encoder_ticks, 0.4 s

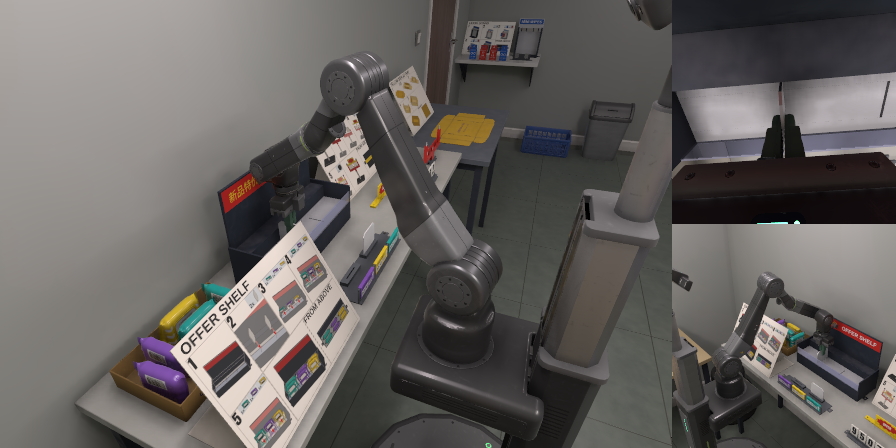R joints 11 43 80 0 57 -10, 573 -168 125, 0 0 -100, -1 -100 0, 2. Torso joints 508. Base. Camera 4 684 784, 37 -75 -54, -91 -42 -4
2174,2539,2953,2044,2698,1929,2,508,0,0,2048

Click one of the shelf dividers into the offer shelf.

2175,2550,2956,2044,2686,1928,0,508,0,0,2048
